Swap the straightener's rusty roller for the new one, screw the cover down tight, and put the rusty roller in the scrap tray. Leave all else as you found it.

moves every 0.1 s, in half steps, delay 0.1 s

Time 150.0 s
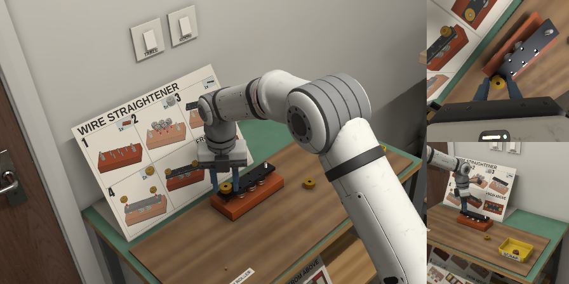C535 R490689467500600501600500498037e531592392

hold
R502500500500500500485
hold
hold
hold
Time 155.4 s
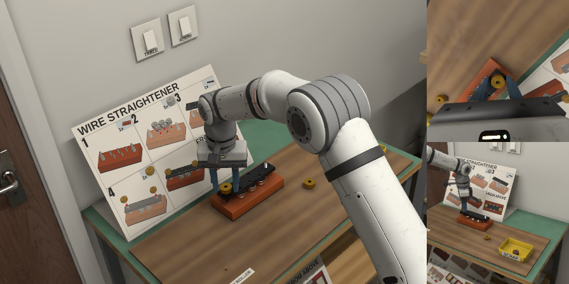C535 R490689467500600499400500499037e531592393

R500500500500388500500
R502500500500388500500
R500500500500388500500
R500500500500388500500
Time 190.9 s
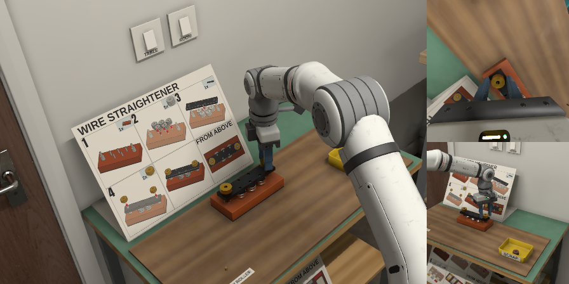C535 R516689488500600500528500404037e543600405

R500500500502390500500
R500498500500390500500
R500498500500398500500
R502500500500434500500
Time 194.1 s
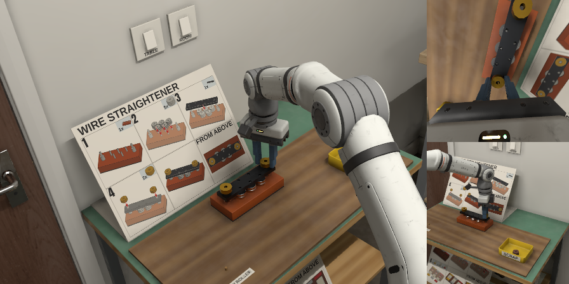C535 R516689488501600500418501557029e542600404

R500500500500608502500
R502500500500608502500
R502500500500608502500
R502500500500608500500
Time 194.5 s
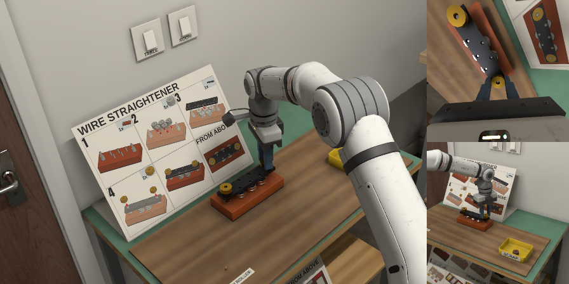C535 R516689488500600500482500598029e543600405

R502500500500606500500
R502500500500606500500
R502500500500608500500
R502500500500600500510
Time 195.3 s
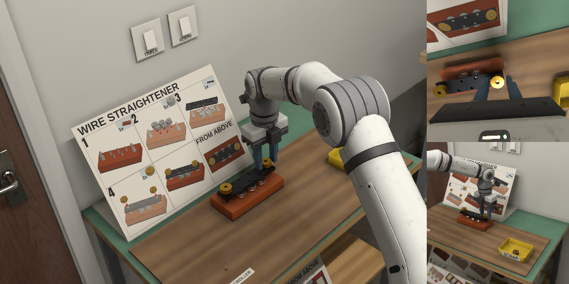C535 R516689488500600500584500555037e543600404

R498498500500454500500
R500500500500412500500
R500500500500392500500
R500500500500388500500
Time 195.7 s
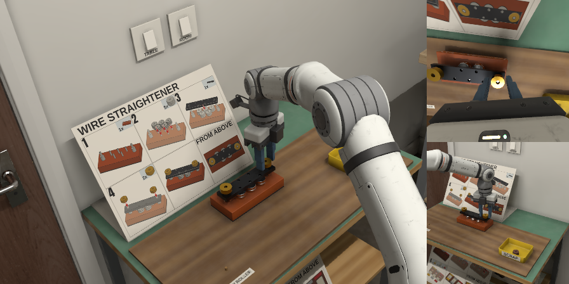C535 R516689488500600500553500585037e543600405

R500500500500388500500
R500500500500388500500
R500500500502388500500
R500500500502388500500
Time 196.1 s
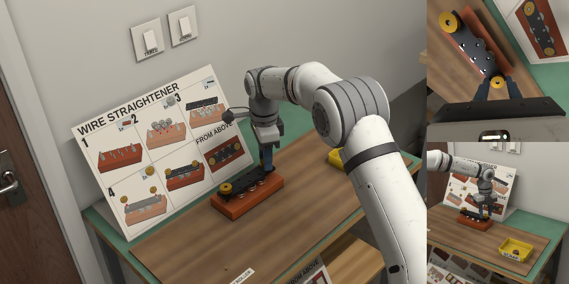C535 R516689489500600500474500597037e543600405

R502498498500388500500
R502498500500388498500
R500500500500388498500
R498500500500388500500
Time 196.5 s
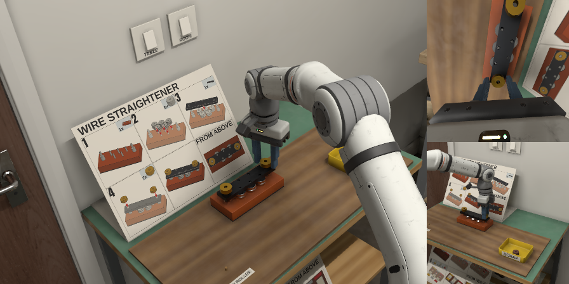C535 R516689488500600500412500547037e543600404

R500500500500388500500
R502500500500388500500
R500500498500388500500
R500500500500388500500
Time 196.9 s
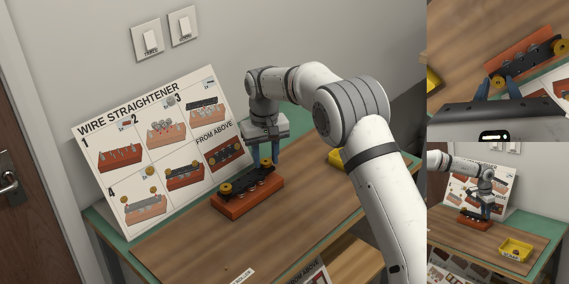C535 R516689488500600500405500467037e543600405

R500498500502388500500
R500498500502388498500
R500500500500388498500
R500500500500388500500
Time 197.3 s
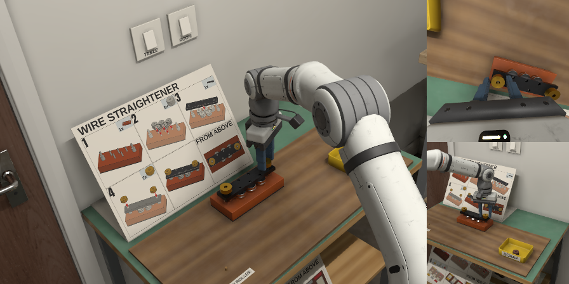C535 R516689488500600500460500409037e543600404

R502500500500388500500
R502498500500386500500
R500500500500386500500
R500500500502388500500
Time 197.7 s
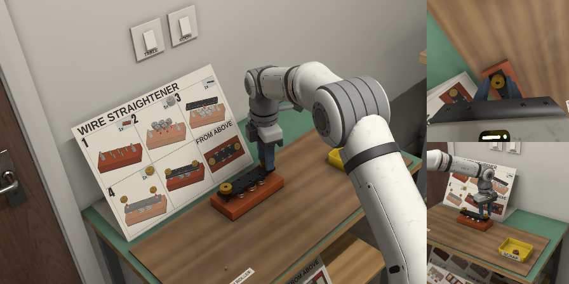C535 R516689488500600500540500408037e543600405

R500500500502388500500
R500500500500388500500
R500500500500388500500
R500500500500396500500
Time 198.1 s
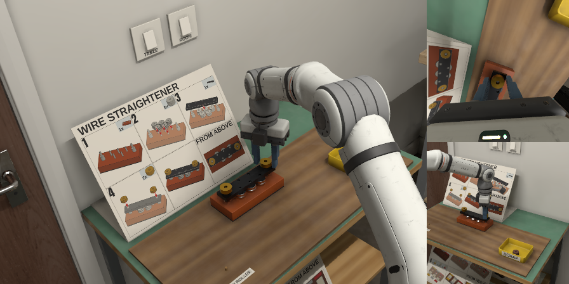C535 R516689488500600500594500467037e543600405

R500498498502434500500
R500500500500474500500
R500498500500496500500
hold
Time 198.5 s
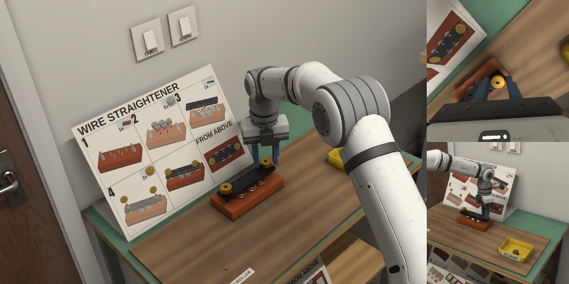C535 R516689488500600500600500507037e543600404

R500500500500502500463
hold
R500500500500500500500
hold
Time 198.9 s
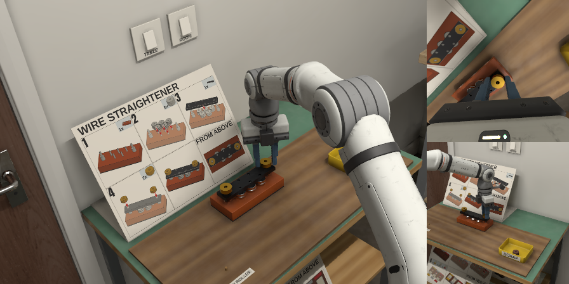C535 R516689488500600500600500506030e543600405

hold
hold
R500500500500508500500
R500500500500542500500
R500500500500580500500
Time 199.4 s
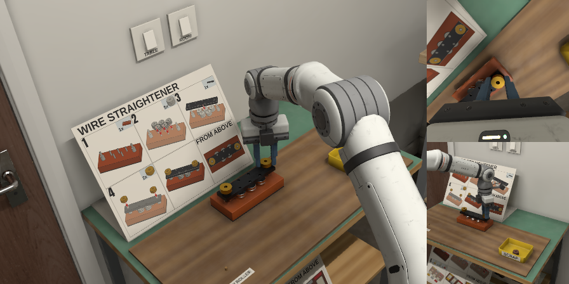C535 R516689488500600500600500504029e543600405

R500500500500602500500
R500500500500606500500
R500500500500606500500
R500500500500604500500
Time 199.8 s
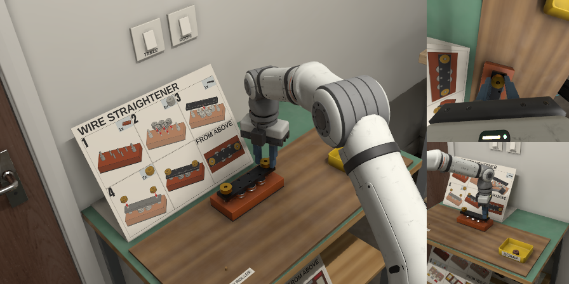C535 R516689488500600500581500441029e543600405

R500500500500604500500
R500500500500606502500
R500500500500606502500
R500500500500606502500
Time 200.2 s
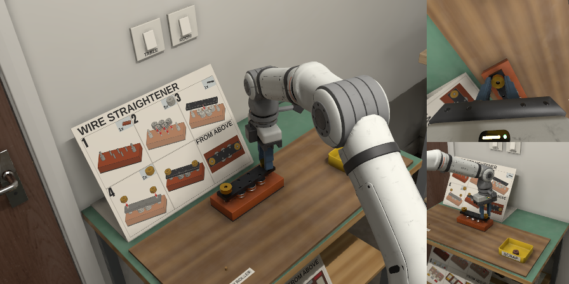C535 R516689488500600500517500402029e543600404

R500500500500604500500
R500500500500604500500
R500500500500606502500
R500500500500606502500
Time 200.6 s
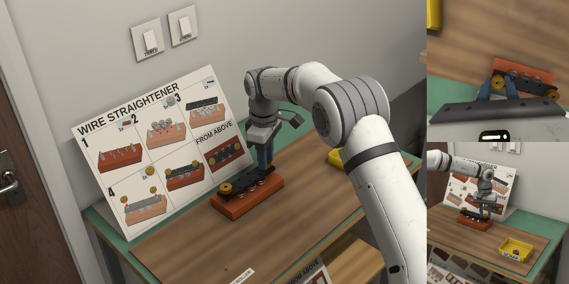C535 R516689488500600500444500417029e543600404

R500500500500606502500
R500500500498606500500
R500500500498606502500
R500500502500602502500
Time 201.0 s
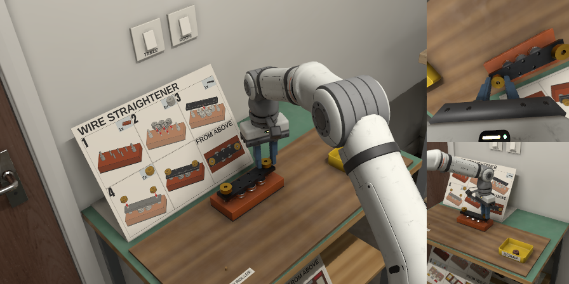C535 R516689488501600500402501480029e542600404

R500500502500584502500
R500500502500566502500
R500500502500558502500
R500500502500556502500
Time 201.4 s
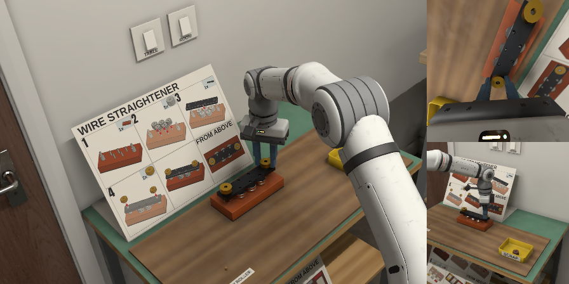C535 R516689488500600500409500541029e542600405

R500500502500556502500
R502500502500556500500
R502500502502556500500
R502500500502556500500
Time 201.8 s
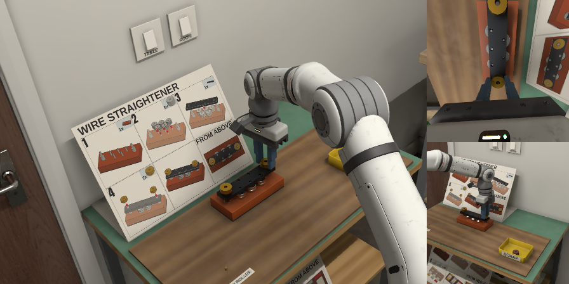C535 R516689488500600499433501575029e542600405

R502500500500556500500
R502500500500556502500
R502500500500556500500
R502500500500556500500
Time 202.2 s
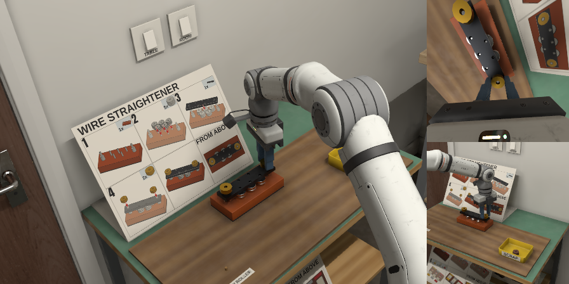C535 R516689488500600500469500595029e543600405

R502500500500556500500
R502500500500558500500
R502500500500558500500
R500500500500554500500
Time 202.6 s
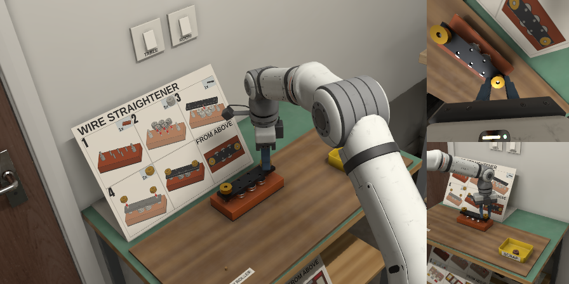C535 R516689488500600500510500600029e543600405

R500500500500542500500
R500500500500528500500
R500500500500500500500
hold
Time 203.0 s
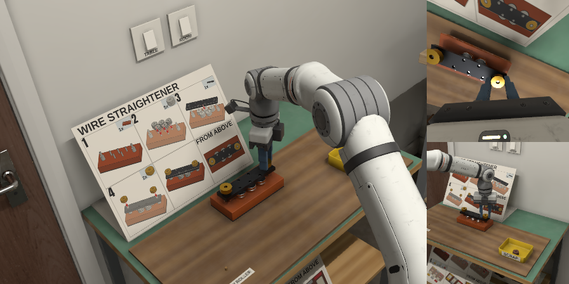C535 R516689488500600500538500592028e543600405

hold
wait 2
R500500500500500500500
R500500500500510500500
R500500500500520500500
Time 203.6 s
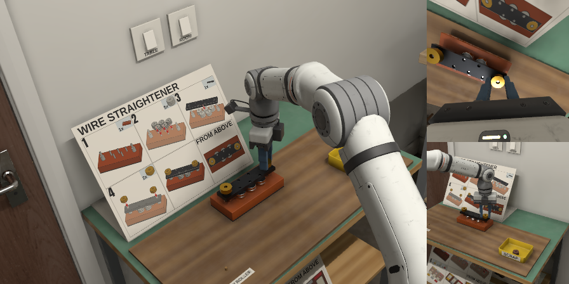C535 R516689488500600500536500593028e543600405

R500500500500530500500
R500500500500532500500
R500500500500532500500
R500500500500530500500
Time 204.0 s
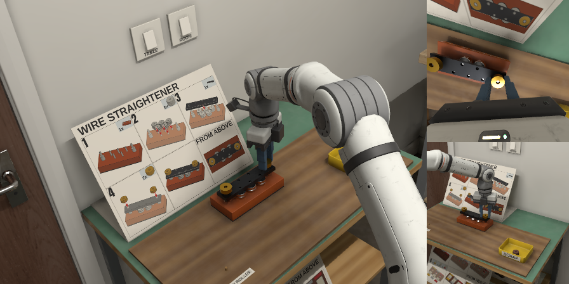C535 R516689488500600500550500586029e543600405

R500500500500520500500
hold
hold
R502500500500502500517
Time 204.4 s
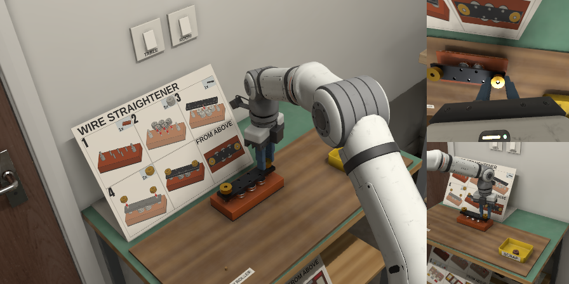C535 R516689488500600500561500579029e543600405

hold
hold
hold
hold
hold
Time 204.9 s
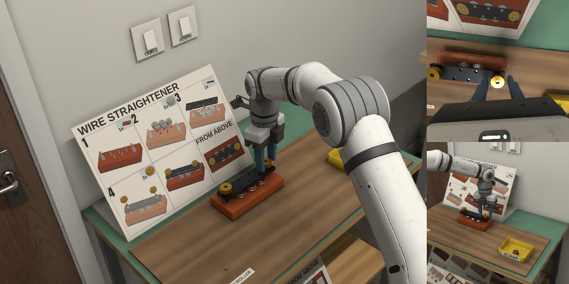C535 R516689488500600500562500579046e543600405

R500496500
R500482500
R500466498502500500524
R501448492504500504500
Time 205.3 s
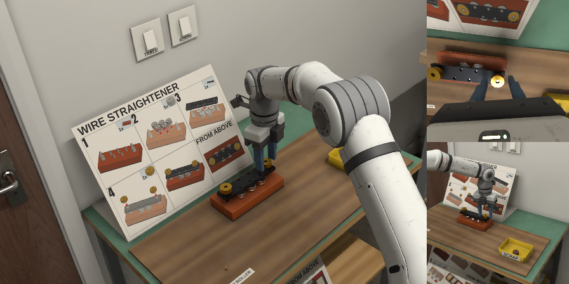C535 R516688488500600500562500579046e543600404

R502440484507500507500
R506448477514500517500
R505464471519500526500
R507472465523498530500
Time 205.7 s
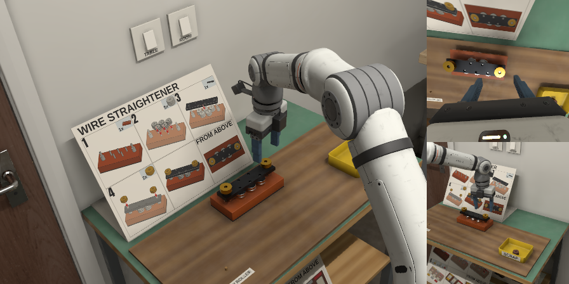C535 R516677485494600506562499579070e546591397

R506474461525498530500
R506474461523498532500
R508472461523498532500
R508474461523498530500
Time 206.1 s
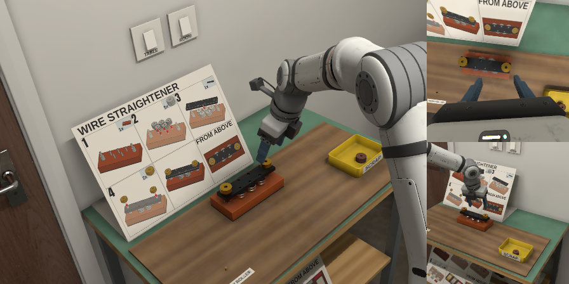C535 R518672478472593522561500579070e554577383

R506474459523500530500
R506474463521500530500
R509476467521498526500
R506482475516498520500
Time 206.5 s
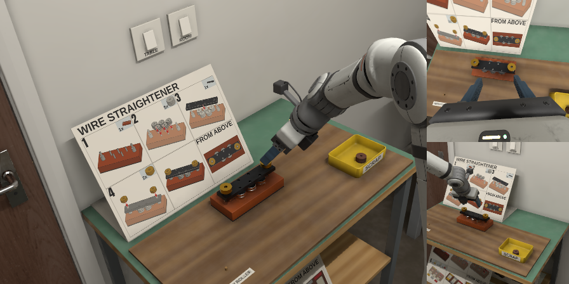C535 R519666469452580537561500579070e560569370

R502488482509500513500
R501494492505500508500
R500496498
hold
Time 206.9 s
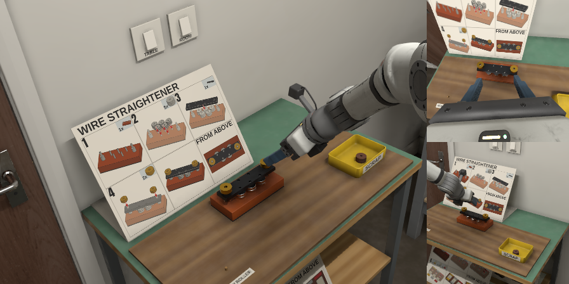C535 R520663465444571543561499579070e562567365

hold
hold
hold
hold
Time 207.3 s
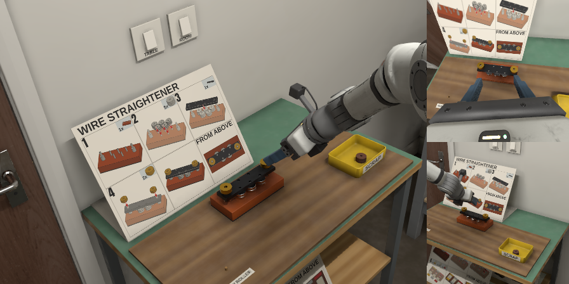C535 R520663465444571543561499580070e562567365

hold
hold
hold
hold
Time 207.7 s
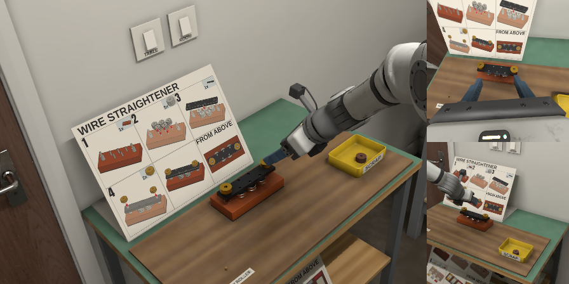C535 R520663465444571543560499580070e562567365

hold
